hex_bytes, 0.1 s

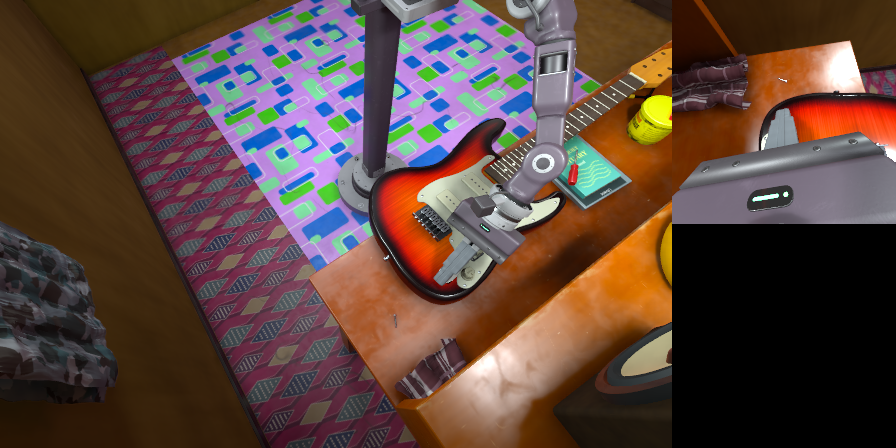R 163 632 209, -47 78 -41, -66 0 75, 0. Camera 695, -5 89 46, 100 6 0

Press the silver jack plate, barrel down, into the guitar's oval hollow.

7FA7E27FC800800800FFF
